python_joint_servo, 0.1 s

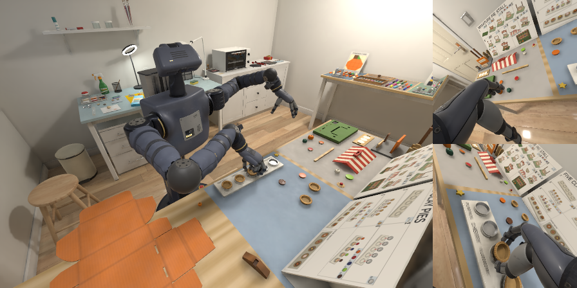R joints 93 13 -95 119 53 -82 89, 423 71 40, 0 0 -100, 93 36 0, 43, tips 15 18 124, 24 76 125, 6 76 125, -10 41 60, -22 41 54. L joints 95 105 -70 127 83 -80 35, 380 450 170, 0 0 -100, -98 -20 0, 96, tips 15 12 123, 21 -106 124, 4 -106 125, -13 -107 122, -28 -104 102. Torso joints 552. Base. Camera 701 -494 621, -54 62 -57, 76 64 -3
right.servo_j([1.616, 0.236, -1.666, 2.083, 0.921, -1.439, 1.552])
right.gripper.move(0.043)
right.move_thumb(0.015, 0.018, 0.124)
right.move_index(0.024, 0.076, 0.125)
right.move_middle(0.006, 0.076, 0.125)
right.move_ring(-0.010, 0.041, 0.060)
right.move_little(-0.022, 0.041, 0.054)
left.servo_j([1.660, 1.825, -1.227, 2.224, 1.448, -1.393, 0.612])
left.gripper.move(0.096)
left.move_thumb(0.015, 0.012, 0.123)
left.move_index(0.021, -0.106, 0.124)
left.move_middle(0.004, -0.106, 0.125)
left.move_ring(-0.013, -0.107, 0.122)
left.move_little(-0.028, -0.104, 0.102)
torso.move(0.552)
base.move(0.000, 0.000, 0.000)

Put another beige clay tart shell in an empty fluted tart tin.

right.servo_j([1.614, 0.236, -1.667, 2.085, 0.918, -1.439, 1.554])
right.gripper.move(0.028)
right.move_thumb(0.015, 0.023, 0.124)
right.move_index(0.024, 0.074, 0.125)
right.move_middle(0.006, 0.074, 0.125)
right.move_little(-0.021, 0.040, 0.055)
